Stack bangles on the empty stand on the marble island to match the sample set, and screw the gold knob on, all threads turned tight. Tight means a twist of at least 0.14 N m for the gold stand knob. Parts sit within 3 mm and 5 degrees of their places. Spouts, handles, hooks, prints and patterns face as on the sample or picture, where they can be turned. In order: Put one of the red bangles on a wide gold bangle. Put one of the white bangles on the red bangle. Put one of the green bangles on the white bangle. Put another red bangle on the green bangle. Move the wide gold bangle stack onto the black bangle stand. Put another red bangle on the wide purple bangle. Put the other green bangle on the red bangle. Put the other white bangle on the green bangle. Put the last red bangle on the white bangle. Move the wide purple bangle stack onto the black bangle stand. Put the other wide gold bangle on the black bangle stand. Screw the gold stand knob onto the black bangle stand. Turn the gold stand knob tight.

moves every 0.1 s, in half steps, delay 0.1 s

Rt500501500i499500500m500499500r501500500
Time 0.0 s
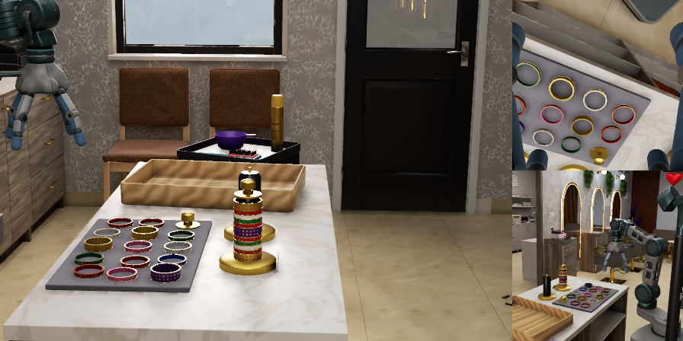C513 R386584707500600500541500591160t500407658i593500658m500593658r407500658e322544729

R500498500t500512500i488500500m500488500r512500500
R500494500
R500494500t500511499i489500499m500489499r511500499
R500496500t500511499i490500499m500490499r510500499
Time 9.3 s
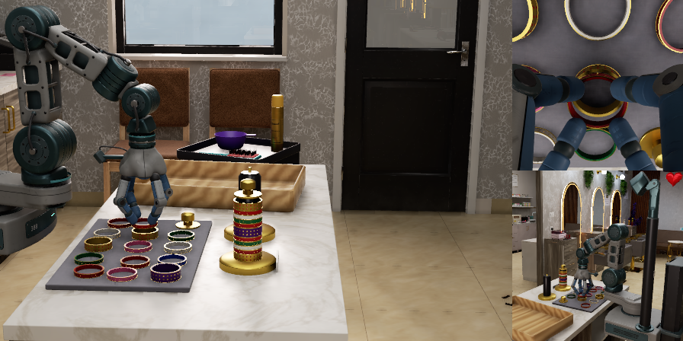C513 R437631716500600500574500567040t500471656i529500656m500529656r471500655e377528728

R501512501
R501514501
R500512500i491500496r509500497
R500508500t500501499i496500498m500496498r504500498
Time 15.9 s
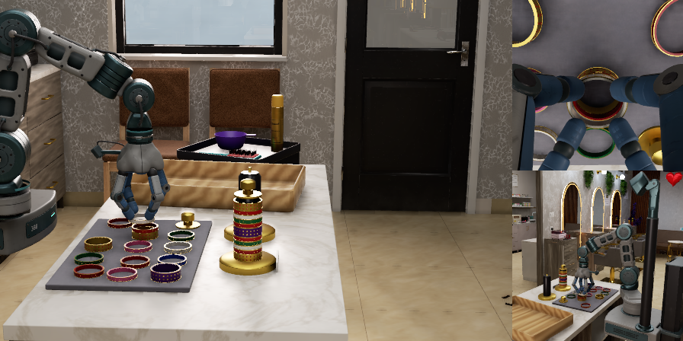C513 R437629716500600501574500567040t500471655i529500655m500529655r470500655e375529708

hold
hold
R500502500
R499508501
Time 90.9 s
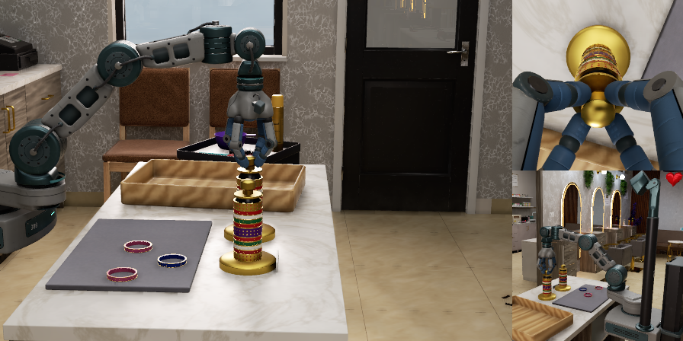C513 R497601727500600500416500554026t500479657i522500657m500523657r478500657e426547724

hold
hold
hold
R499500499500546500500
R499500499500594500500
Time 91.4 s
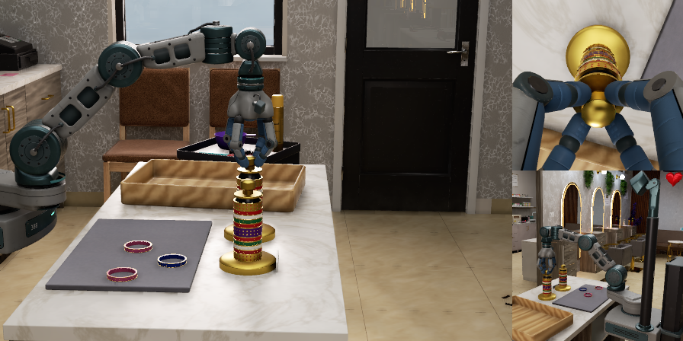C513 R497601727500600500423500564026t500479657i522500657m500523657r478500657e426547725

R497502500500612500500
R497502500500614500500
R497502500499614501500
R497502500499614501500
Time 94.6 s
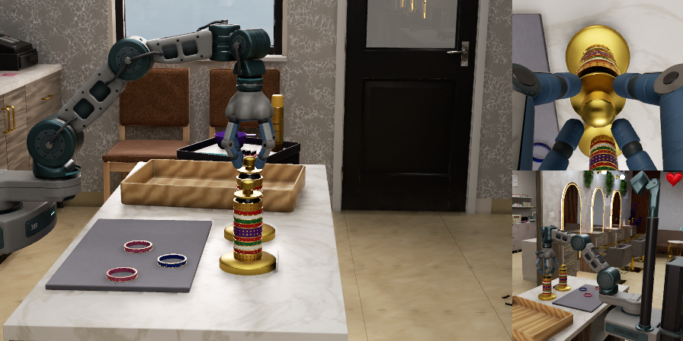C513 R497601727500600500580500440047t500467658i533500658m500533657r467500657e429545740

R500500500500386500500e496500484
R499502499500386500500
R497502497500388500500
R500500500500388500500
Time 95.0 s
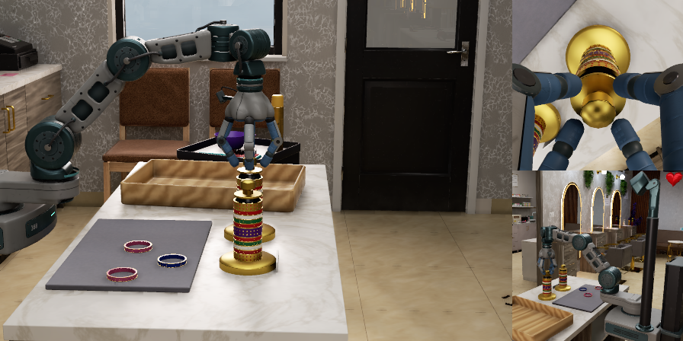C513 R497601727500600500598500518047t500467658i533500658m500533657r467500657e428545736

R500498503500386500500
R500498500500386500500e491504473
R500498500500388500500
R501500499501388501500
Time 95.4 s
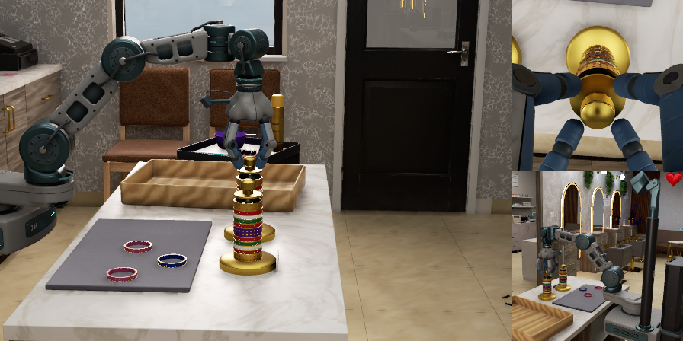C513 R497602727500600500552500585047t500467658i533500658m500533657r467500657e426545731

R501498499501386501500
R501498499501388499500t500505500i495500500m500495500r504500500
R501496499501390499500
R503496500500392500500t500505500i495500500m500495500r504500500
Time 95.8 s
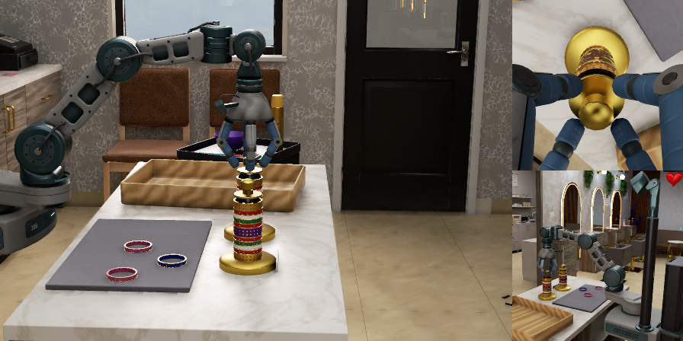C513 R497601727500600500472500596040t500471658i530500658m500530657r470500657e425545726

R501500499500390500500t500505500i495500500m500495500r504500500
R499504499500394500500t500505500i495500500m500495500r504500500
R497502503501430499500t500505500i495500500m500495500r504500500
R499502501501472499500t500505500i495500500m500495500r504500500
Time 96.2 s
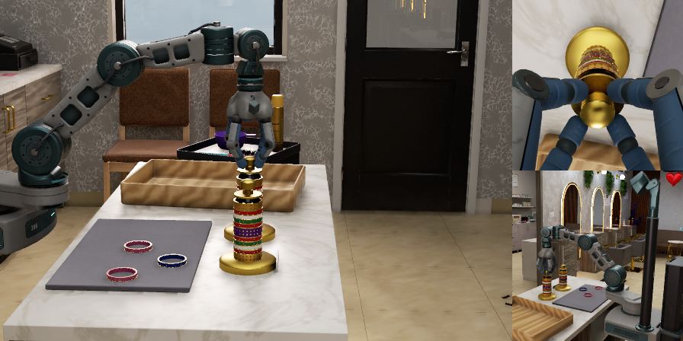C513 R497601727500600499419500558030t500476658i525500658m500525658r473500657e426546723

Rt500501500i495500500m500499500r504500501
Rt500502499i499500499m500499499r499500500
R499502501501506501500t500507497i491500496m500490496r508500497
R499502501501544501500t500513494i483500491m500482491r516500491
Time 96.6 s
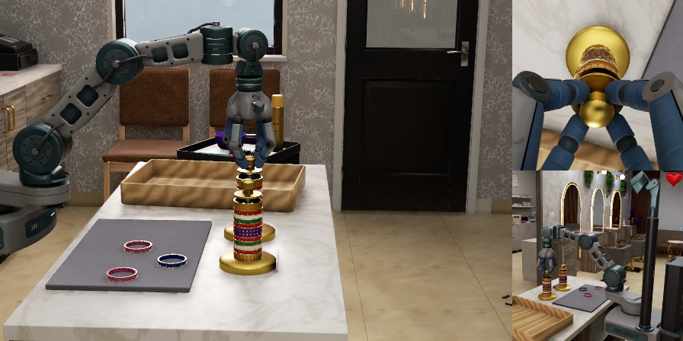C513 R497601727500600500416500555028t500477658i522500658m500524658r475500658e426545724

R499500501499586501500t500517492i477500488m500476488r523500488e497502503
R500500500499608501500t500516492e499512496
R500500500500614500500r521500489
R500498500500616500500
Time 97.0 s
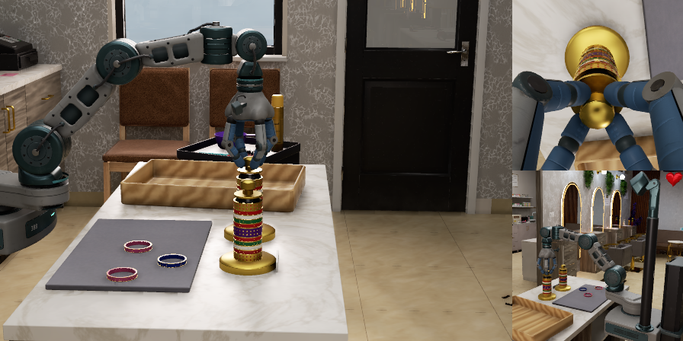C513 R497602727500600500462500592025t500478657i521500657m500522657r477500657e425545725

R500498500500616500500
R500500500500614500500
R500500500500614500500
R500500500499614499500
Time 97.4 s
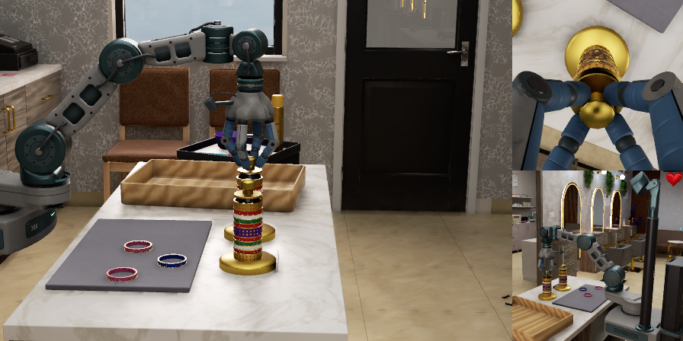C513 R497602727499600500553500585025t500478657i521500657m500522657r477500657e426546729

R500500500499614499500
R499500499499612499500e512498536
R499500499500612500500
R499500499500614500500
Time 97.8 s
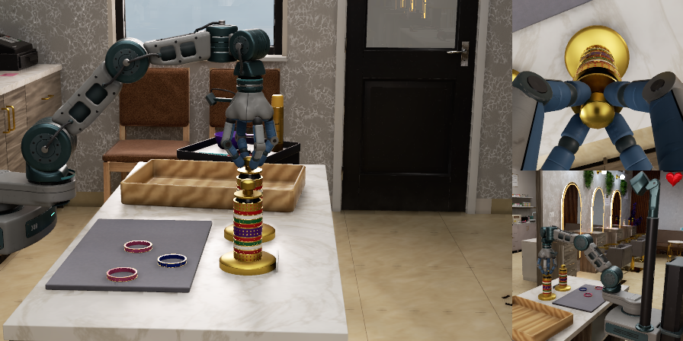C513 R497602728500600500596500528025t500478657i521500657m500522657r477500657e428546734

R499500499500614500500
R499500499499614501500
R499500499499614501500
R499500499500612500500
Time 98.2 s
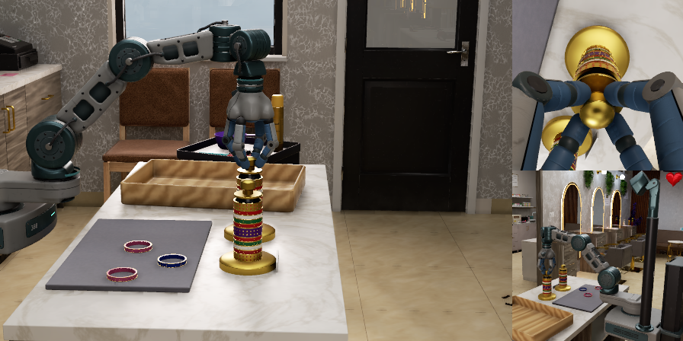C513 R497602727500600500585500448025t500478657i521500657m500522657r477500657e430546739

R499500499500612500500
R497500500500614500500
R497500500500614500500
R497500500500614500500
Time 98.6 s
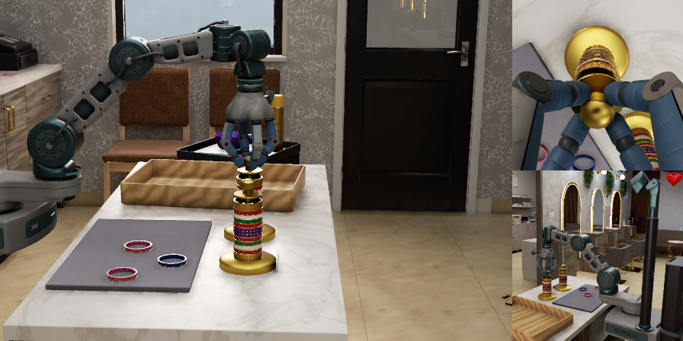C513 R497602727500600500508500400025t500478657i521500657m500522657r477500657e430546740

R497498500501614501500t500512494i482500491m500482491r517500491
R497500500501614501500t500505498i493500497m500493497r507500497
R497500500500604500500t500499500i501500500m500501500r499500500
R497498500500530500500t500497500i503500500m500503500r497500500
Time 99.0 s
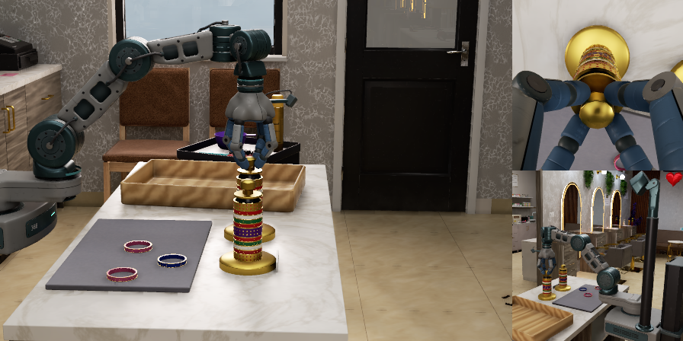C513 R497602727500600500433500425027t500477657i523500657m500523657r476500657e430546740

R497498500500442500500t500496500i504500500m500505500r495500500
R499498501500396500500t500491500i510500500m500510500r490500500
R499500501500386500500t500491500m500508500r493500501
R500500500500386500500t500495500i506500500m500505500
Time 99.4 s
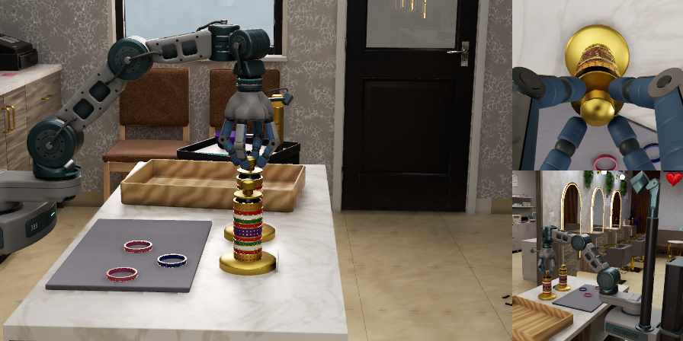C513 R497601727500600500485500401044t500468658i531500658m500531657r468500657e429545740

R500500500500386500500
R500500500500386500500t500501500
R500500500500386500500
R499500499500386500500e502504496
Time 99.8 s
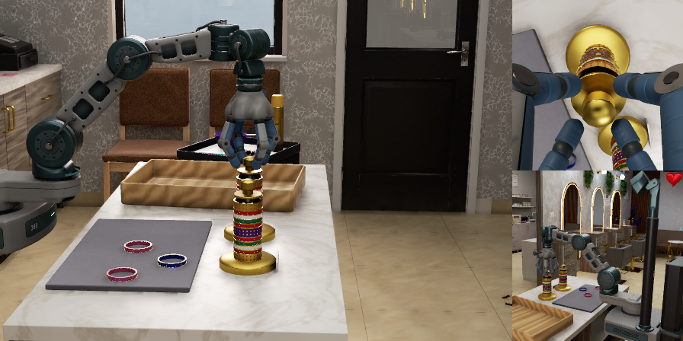C513 R497601727500600500564500423047t500467658i533500658m500533657r467500658e429545739

R500500500501386501500
R500502503501386501500e500502489
R499502499500386500500
R499500499500386500500
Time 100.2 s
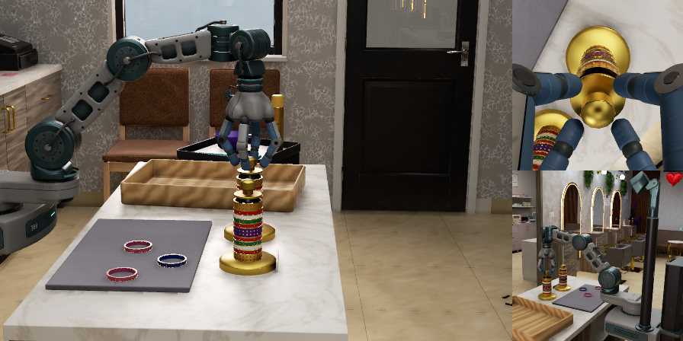C513 R497602727500600500600500495047t500467658i533500658m500533657r467500658e429545736

R500500500500386500500
R500498500500386500500e492504474
R501498499500388500500
R500498500500388500500
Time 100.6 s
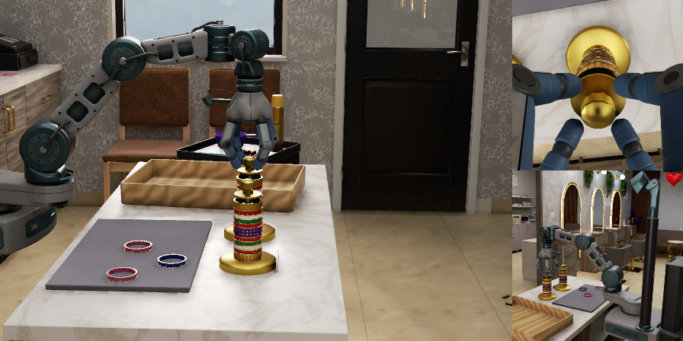C513 R497602727500600500570500571047t500467658i533500658m500533657r467500658e426545731

R500500500500388500500
R501498499503388500500e495510463
R503496500501386501500t500505500i495500500m500495500r505500500
R501496499500386500500
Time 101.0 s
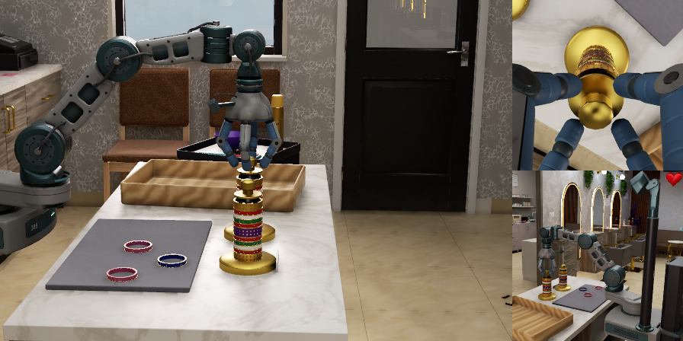C513 R497601727500600500494500600045t500468658i532500658m500532657r468500658e425546725

R501500499500388500500t500505500i495500500m500495500r506500500
R499504501500388500500t500505500i495500500m500495500r506500500
R497502503501392499500t500505500i495500500m500495500r506500500
R499500499503430500500t500505500i495500500m500495500r506500500
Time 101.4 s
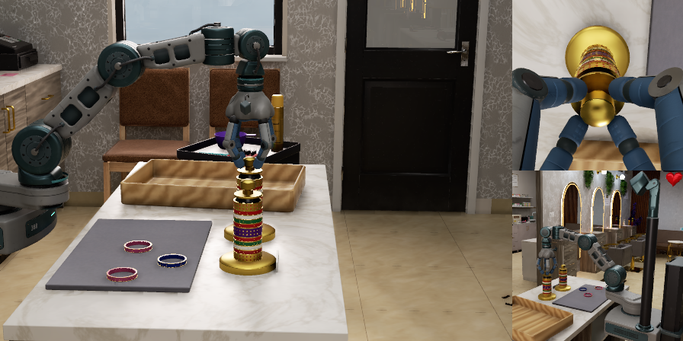C513 R497601727500600499423501564032t500475658i526500658m500526657r475500658e426546723

R499500499501472501500t500501500i495500500m500495500r506500500
Ri495500500m500499500r501500499
Rt500504498i496500498m500497499r505500498
R499500499500508500500t500511496i487500494m500489495r513500494
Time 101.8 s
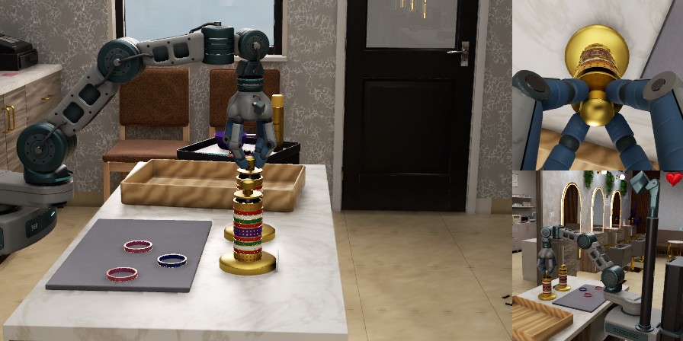C513 R497601727500600500415500553029t500476658i523500658m500524658r475500658e426545725

R500502500500544500500t500516493i481500490m500480490r523500489
R500500500500586500500t500516492i478500488m500478488r525500487e493506496
R500500500499608499500e493508493
R500500500500614500500
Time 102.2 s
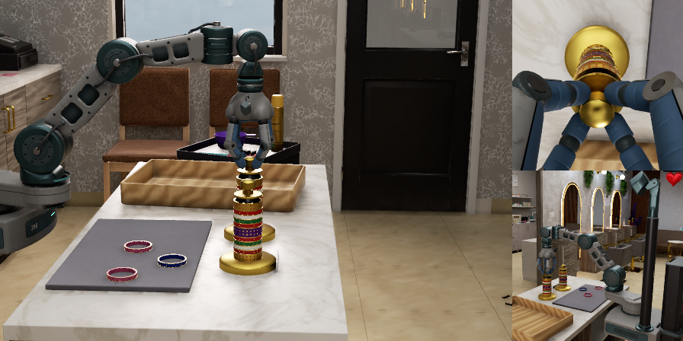C513 R497602727500600500444500583025t500478657i522500657m500522657r477500658e426545725

R500500500500614500500t500515493
R500500500500614500500
R500500500500614500500
R500500500500614500500
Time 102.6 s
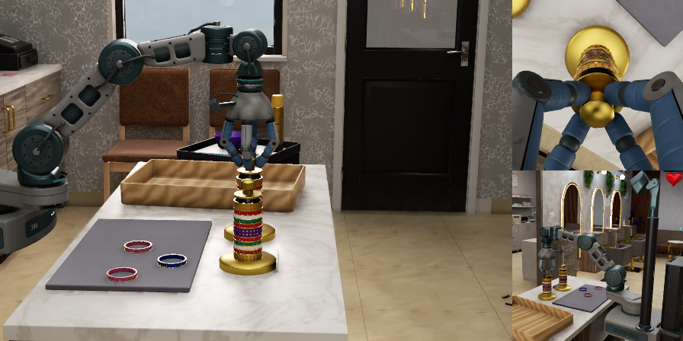C513 R497602727500600500534500594025t500478657i522500657m500522657r477500658e426546728

R499500499499612499500
R499500499499612499500
R499500499500614500500
R499500499500614500500
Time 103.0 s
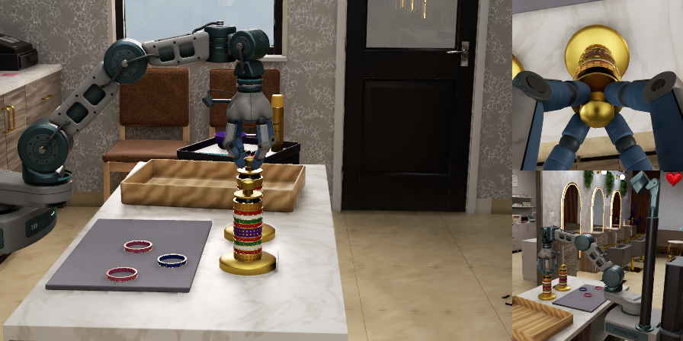C513 R497602727501600500593499538025t500478657i522500657m500522657r477500658e428546733

R499500499499612501500
R499500499499612501500
R497500500500614500500
R497500500500614500500
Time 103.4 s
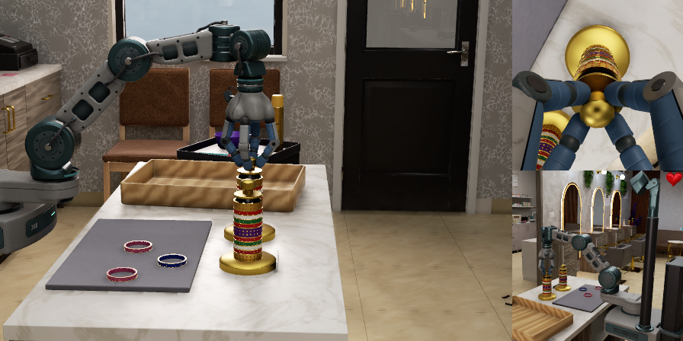C513 R497602727500600500594500467025t500478657i522500657m500522657r477500658e429545737

R497500500500614500500
R497500500500612500500
R497500500501612501500
R497500500501614501500
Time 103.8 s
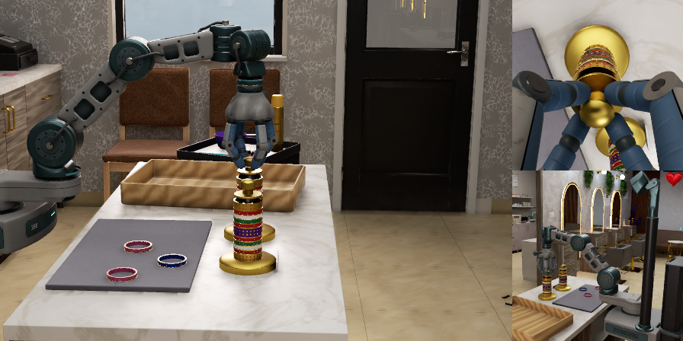C513 R497602727500600500529500404025t500478657i522500657m500522657r477500658e430546740

R497500500500614500500
R497500500500614500500t500512495i482499491m500483492r519499491
R497500500500614500500t500505498i493500497m500493497r507500497
R497500500500602500500t500499500i501500500m500501500r499500500
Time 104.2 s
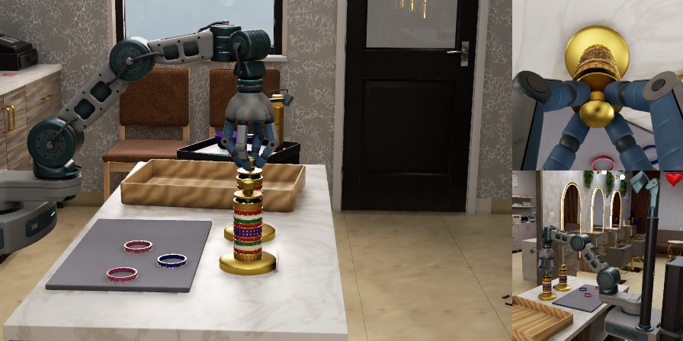C513 R497602727500600500448500415026t500477657i522500657m500522657r477500658e430546740

R499500501500528500500t500497500i503500500m500503500r497500500
R499500501500444500500t500496500i505500500m500505500r495500500
R500500500500396500500t500491500i509500500m500510500r490500500
R500500500500386500500i508500500m500508500r492500500
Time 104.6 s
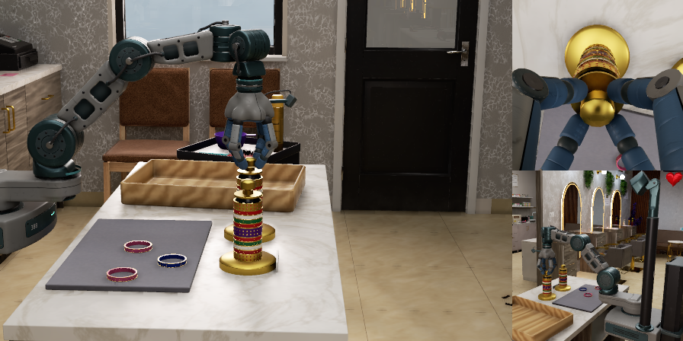C513 R497602727500600500465500406037t500472657i528500657m500528657r472500658e430546741

R500500500500386500500t500496500i505500500
R500500500500386500500t500499500r499500499
R500500500499384501500
R500500500499384501500
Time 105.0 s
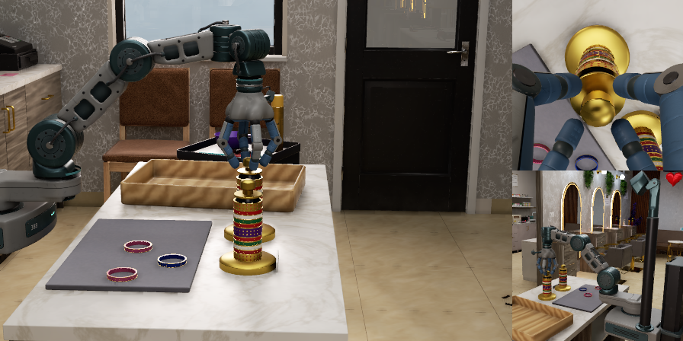C513 R497602727500600500547500411047t500467658i533500657m500533657r467500657e430545740

R497500500500386500500
R499498499503388500500
R500500500503388500500
R500502500500386500500
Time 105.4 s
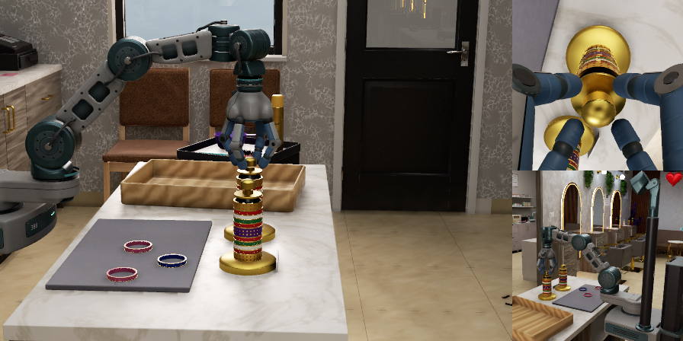C513 R497602727500600500594500465047t500467658i533500657m500533657r467500657e429545738

R500500500500386500500
R499500501500386500500
R500500500500386500500
R500498497500388500500
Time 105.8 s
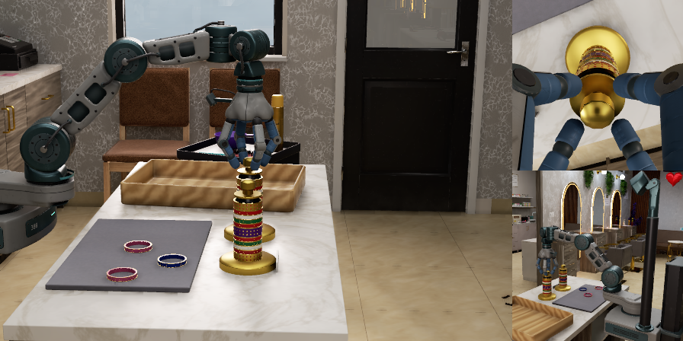C513 R497602727500600500589500546047t500467658i533500657m500533657r467500657e428545733

R500498500500388500500
R501498501501388499500
R503498500503386500500
R503496497501388501500t500505500i495500500m500496500r504500500e504520469
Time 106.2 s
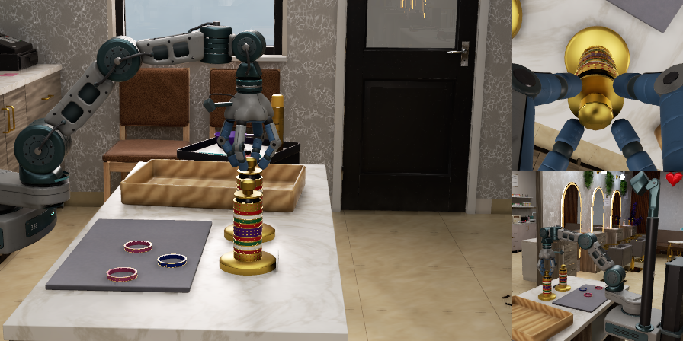C513 R496602728500600500515500599047t500467658i533500657m500533657r467500657e425545726

R501496499500388500500
R501500499500388500500t500505500i495500500m500496500r504500500
R499502501500386500500t500505500i495500500m500496500r504500500
R498502504501392499500t500505500i495500500m500496500r504500500
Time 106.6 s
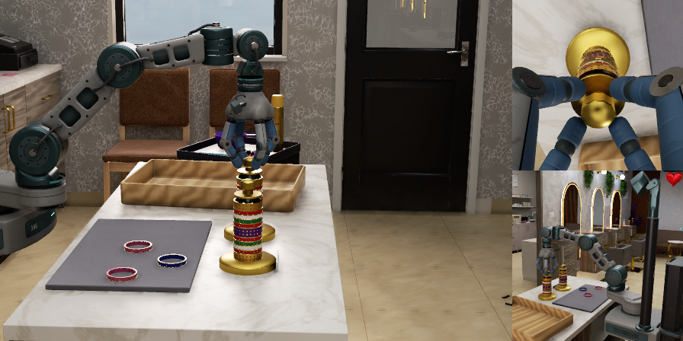C513 R497602727500600499437500577036t500473658i527500657m500529657r472500657e426547723

R499500499503430500500t500505500i495500500m500496500r504500500
R499500499501472501500t500505500i495500500m500496500r504500500
Rt500503500i495500500m500496500r499500500
Rt500501499i499500500m500496500r499500500
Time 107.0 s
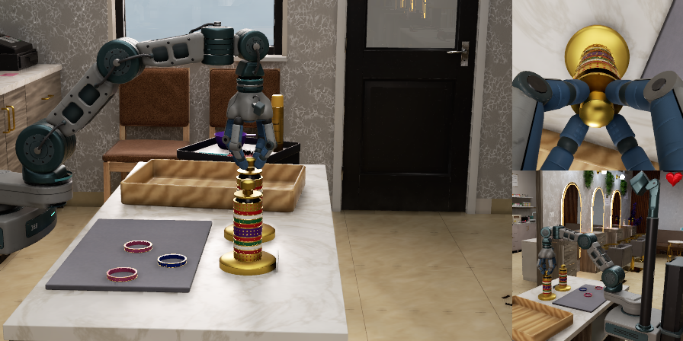C513 R497602727500600500415500553029t500476658i523500658m500525657r475500657e426545725

R499500501500506500500t500505498i495500498m500497499r505500499
R500502503500544500500t500511495i487500493m500488494r514500494
R500502500500586500500t500516493i480500490m500482491r520500491e493506496
R500502500499610499500t500517492i477500488m500479489r522500489e492508494
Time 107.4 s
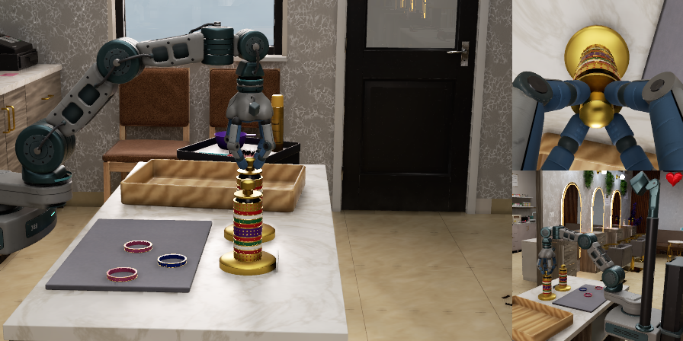C513 R497602727500600500428500570026t500478658i522500657m500523657r476500657e426545725

R500502500500616500500
R501502501500616500500m500479489
R501502501500614500500
R500502500500614500500
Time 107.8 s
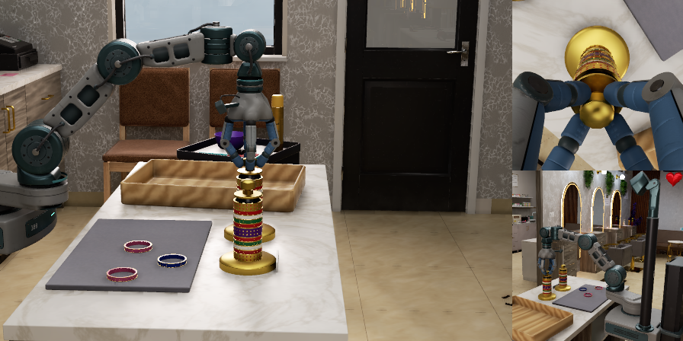C513 R497602727500600500514500599025t500478658i521500657m500523657r477500657e425546727

R500504500500614500500
R500504500500612500500e512500530
R500504500500612500500
R500504500499614501500
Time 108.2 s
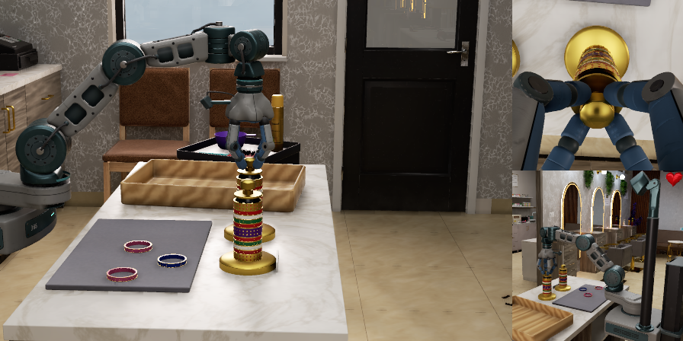C513 R497602727500600501576500565025t500478658i521500657m500523657r477500657e427547730

R500504500499614501500
R499504499499614501500
R499504499500612500500
R499504499500612500500
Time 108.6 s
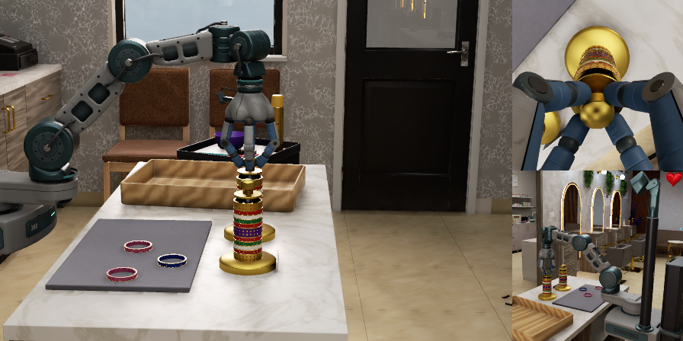C513 R497602728500600500599500487025t500478657i521500657m500523657r477500657e429546736

R499504499499614501500
R499504499499614501500
R497504497500610500500
R497504497501588501500
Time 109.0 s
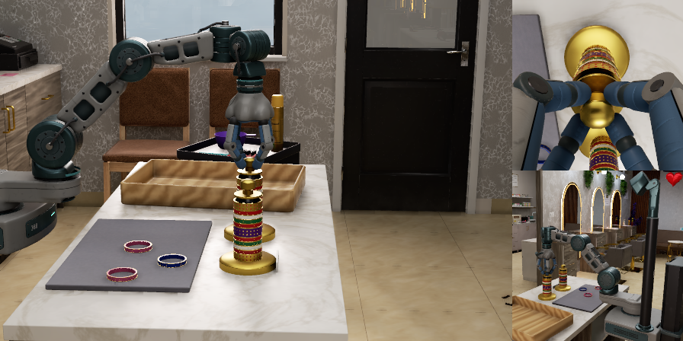C513 R497602728501600500557499418025t500478657i521500657m500523657r477500657e430546740

R499504499501564501500
R497502500501550501500
R497502500500546500500
R497504500499546501500
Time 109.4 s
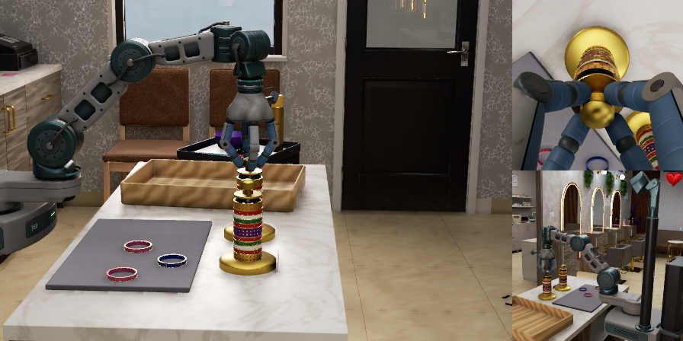C513 R497602727501600500513500401025t500478657i521500657m500523657r477500657e430546740

R497504500500546503500
R500500500500490500500
hold
Rm501479489
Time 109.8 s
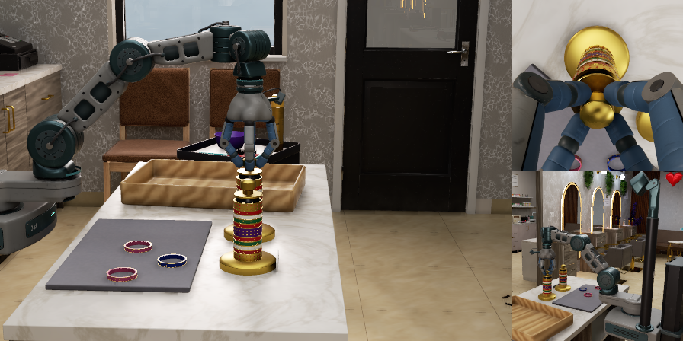C513 R497602727501600500502500400025t500478657i521500657m500523657r477500657e430546740

R500500500m501478489
Rm501478489
Rt500511495i484500492m501485492r515500493
R500500500501498501500t500503499i495500498m500495498r504500498
R500496500t500499500i501500500m500501500r499500500
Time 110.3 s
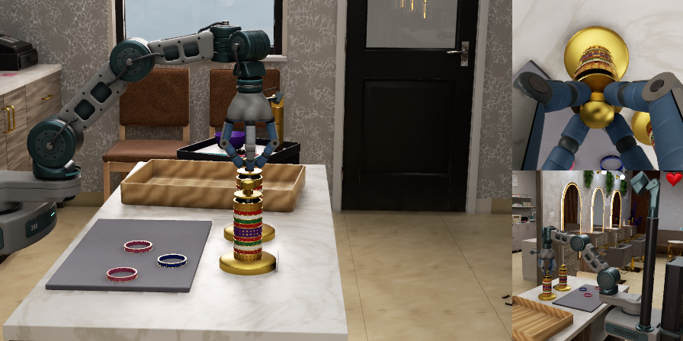C513 R497602727501600500503500400026t500478657i521500657m500523657r476500657e430546741

R500484500t500497500i503500500m500503500r497500500
R500470500t500494500i506500500m500505500r495500500e474478469
R494458500t500485500i516500500m500515500r484500500e477480467
R490450498t500487500i513500500m500515500r488500500e488492478
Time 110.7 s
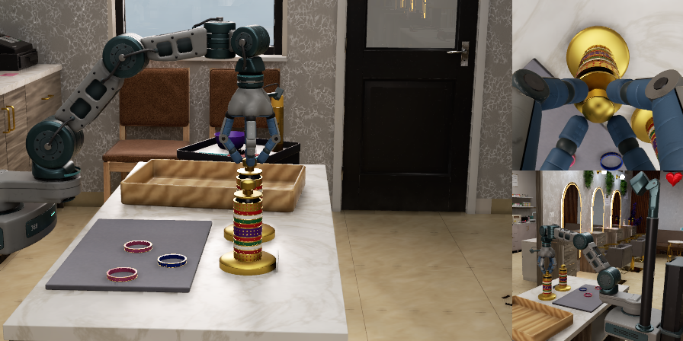C513 R496598728500600500504500400041t500470658i529500658m500530657r469500657e425542736

R477454499m500509500r493500500e479484495
R452472504t500498500m500502500
R435484506
R433488505
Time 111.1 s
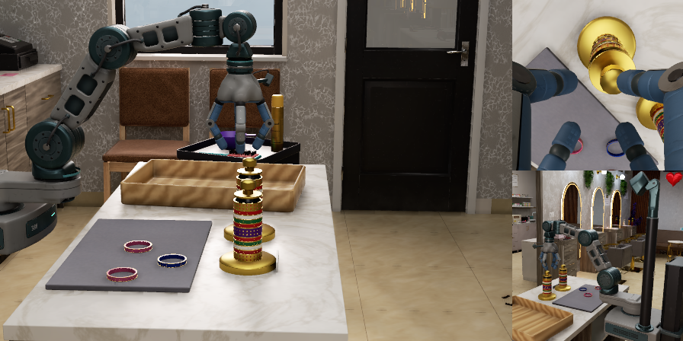C513 R487591728501600500504500400058t500462658i537500658m500539657r462500657e416536736

R439490505m500499500
R436490505
R428490508
R428490508
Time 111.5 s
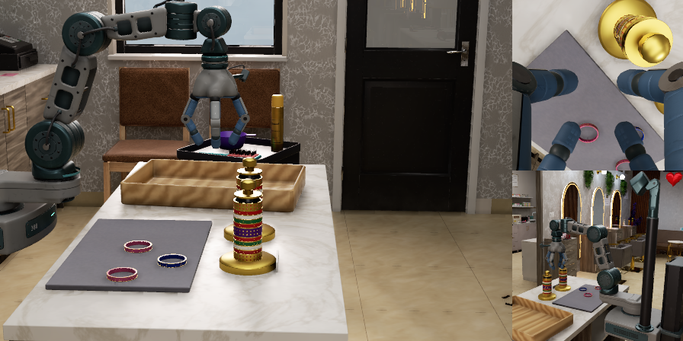C513 R473589730501600500504500400057t500462658i538500658m500538657r462500657e401530737

R443490507
R463494505
R483498502
hold
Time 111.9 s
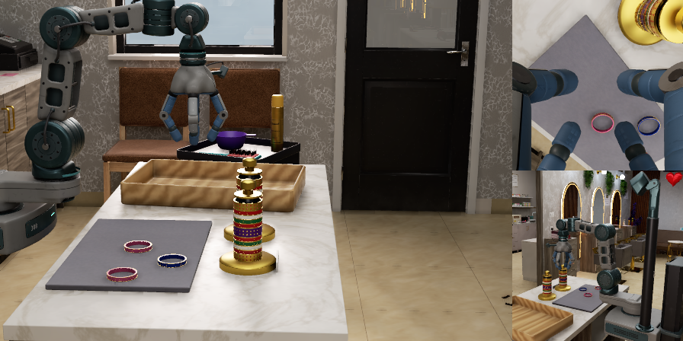C513 R465587731501600500504500400057t500462658i538500658m500538657r462500657e393528738

hold
hold
hold
hold
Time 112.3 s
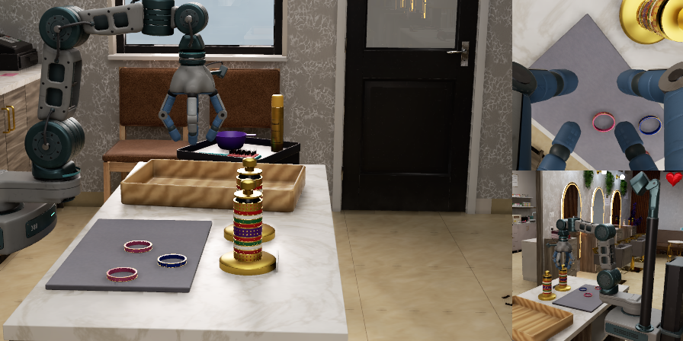C513 R465587731500600500504500400057t500462658i538500658m500538657r462500657e393528738

hold
hold
hold
hold
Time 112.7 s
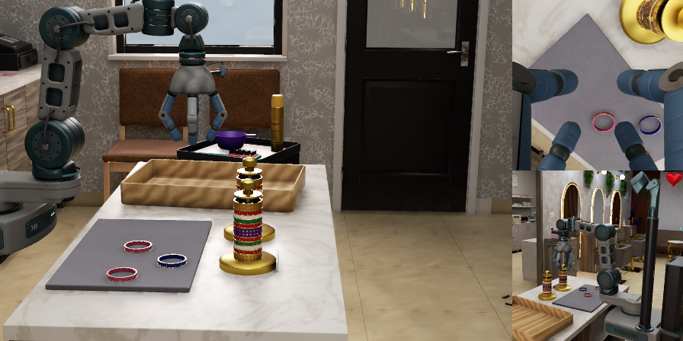C513 R465587731500600500504500400057t500462658i538500658m500538657r462500657e393528738

hold
